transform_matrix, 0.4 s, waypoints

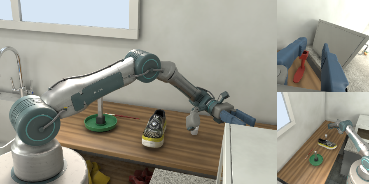R 518 -556 195, -56 -83 -7, -83 56 1, 48. Base. Camera -526 -619 692, 84 41 -36, 45 -89 3
matrix: -0.026 -0.831 -0.555 0.518 -0.066 0.556 -0.829 -0.556 0.997 0.015 -0.069 0.195; gripper: 0.048
base: 0.000 0.000 0.000

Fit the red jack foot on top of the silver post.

matrix: -0.027 -0.831 -0.556 0.517 -0.065 0.557 -0.828 -0.554 0.998 0.014 -0.069 0.196
base: 0.009 -0.041 -0.001
